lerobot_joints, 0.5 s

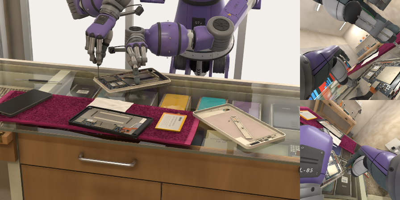R joints 93 49 -57 106 37 -89 57, 601 -247 64, 11 -11 -99, 96 -24 13, 1, tips 16 38 124, 24 55 126, 6 53 125, -10 40 60. L joints 89 -12 -80 64 -27 -91 83, 651 -118 45, 71 28 -64, -64 -11 -76, 45, tips 12 -7 123, 15 -90 124, 6 -44 74, -10 -40 66. Torso joints 422. Camera 1964 186 538, -90 -18 -39, -20 98 2
{"right_j1.pos": 93.3, "right_j2.pos": 48.6, "right_j3.pos": -57.0, "right_j4.pos": 105.6, "right_j5.pos": 37.3, "right_j6.pos": -89.5, "right_j7.pos": 56.6, "right_grip.pos": 1, "right_thumb_x.pos": 15.9, "right_thumb_y.pos": 38.3, "right_thumb_z.pos": 124.3, "right_index_x.pos": 23.9, "right_index_y.pos": 54.7, "right_index_z.pos": 126.1, "right_middle_x.pos": 6.1, "right_middle_y.pos": 53.0, "right_middle_z.pos": 124.9, "right_ring_x.pos": -10.1, "right_ring_y.pos": 40.3, "right_ring_z.pos": 59.9, "left_j1.pos": 89.5, "left_j2.pos": -12.2, "left_j3.pos": -80.3, "left_j4.pos": 63.8, "left_j5.pos": -27.4, "left_j6.pos": -90.6, "left_j7.pos": 83.0, "left_grip.pos": 47, "left_thumb_x.pos": 12.2, "left_thumb_y.pos": -6.8, "left_thumb_z.pos": 122.6, "left_index_x.pos": 14.6, "left_index_y.pos": -89.6, "left_index_z.pos": 123.9, "left_middle_x.pos": 6.4, "left_middle_y.pos": -43.9, "left_middle_z.pos": 73.9, "left_ring_x.pos": -10.0, "left_ring_y.pos": -39.8, "left_ring_z.pos": 65.7, "t1.pos": 421.8}

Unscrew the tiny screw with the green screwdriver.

{"right_j1.pos": 90.7, "right_j2.pos": 56.4, "right_j3.pos": -50.9, "right_j4.pos": 91.5, "right_j5.pos": 82.6, "right_j6.pos": -62.9, "right_j7.pos": -15.4, "right_grip.pos": 0, "right_thumb_x.pos": 16.1, "right_thumb_y.pos": 46.9, "right_thumb_z.pos": 121.3, "right_index_x.pos": 22.5, "right_index_y.pos": 49.1, "right_index_z.pos": 123.8, "right_middle_x.pos": 6.0, "right_middle_y.pos": 49.7, "right_middle_z.pos": 123.2, "right_ring_x.pos": -10.1, "right_ring_y.pos": 41.7, "right_ring_z.pos": 56.7, "left_j1.pos": 89.5, "left_j2.pos": -12.3, "left_j3.pos": -80.4, "left_j4.pos": 63.6, "left_j5.pos": -27.4, "left_j6.pos": -90.5, "left_j7.pos": 83.1, "left_grip.pos": 49, "left_thumb_x.pos": 12.1, "left_thumb_y.pos": -4.7, "left_thumb_z.pos": 122.5, "left_index_x.pos": 14.6, "left_index_y.pos": -89.5, "left_index_z.pos": 123.9, "left_middle_x.pos": 6.5, "left_middle_y.pos": -43.9, "left_middle_z.pos": 73.7, "left_ring_x.pos": -10.0, "left_ring_y.pos": -40.0, "left_ring_z.pos": 65.3, "t1.pos": 421.6}
